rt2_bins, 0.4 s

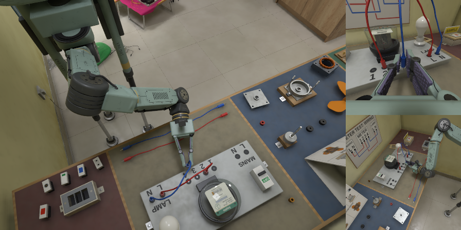R 736 249 87, 96 -19 -22, -21 -98 -4, 13. Base. Camera 958 147 836, -49 13 -86, 33 94 -4

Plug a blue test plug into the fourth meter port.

0 158 119 120 112 106 141 255 128 128 128
